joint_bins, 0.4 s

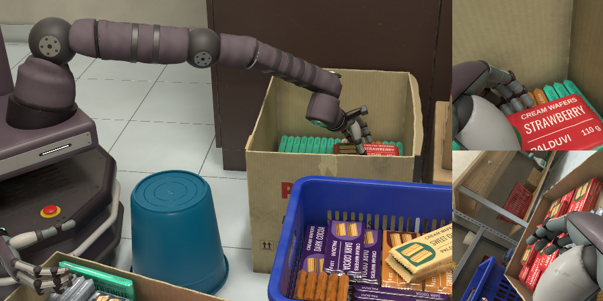R joints 21 67 20 136 -31 -90 52, 530 -3 379, 48 88 8, 88 -47 -10, 114, tips 15 -24 137, 21 109 141, 4 109 141, -13 110 136, -28 111 118. L joints 59 74 -23 29 135 -32 -58, 379 932 185, 30 39 -87, 71 -70 -7, 74, tips 15 5 140, 21 -84 141, 4 -84 140, -13 -84 136, -27 -83 121. Torso joints 33. Camera 1594 -291 1198, -73 45 -51, 55 83 -5

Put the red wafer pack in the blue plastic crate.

128 128 128 128 128 128 128 255 128 128 128 128 128 128 128 128 128 128 128 128 128 128 128 118 94 128 174 116 139 138 119 129 124 128 127 132 127 128 130 127 128 129 128 128 128 128 128
